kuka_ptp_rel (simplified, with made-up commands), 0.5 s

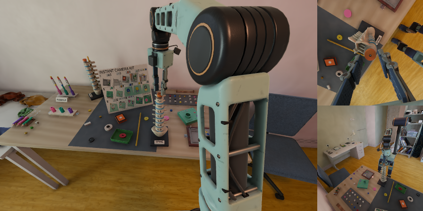R joints -13 20 0 74 0 86 62, 525 117 383, 0 0 -100, -76 -65 0, 39. Torso joints 441. Base. Camera 5 133 702, 77 -2 -63, -2 -100 0

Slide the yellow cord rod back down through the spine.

PTP_REL {A1 0.70, A2 0.46, A3 2.71, A4 -2.92, A5 -0.93, A6 2.61, A7 -14.06}
GRIP(23.8)
